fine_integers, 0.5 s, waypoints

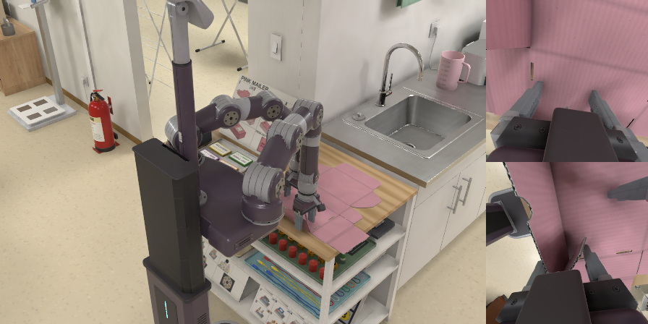R 390 -86 31, 0 0 -100, 100 -4 0, 60. L 489 47 15, 0 0 -100, -2 -100 0, 92. Base. Camera -845 -1092 1393, 56 61 -57, 73 -68 -1
38967,-8636,3140,-22612,-21804,93,5966,48876,4743,1491,-31412,382,-25,9186,0,0,0

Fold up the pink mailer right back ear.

38900,-12244,3105,-22614,-21803,113,8471,48959,4750,1105,-31406,361,-94,9180,3,-2,-1
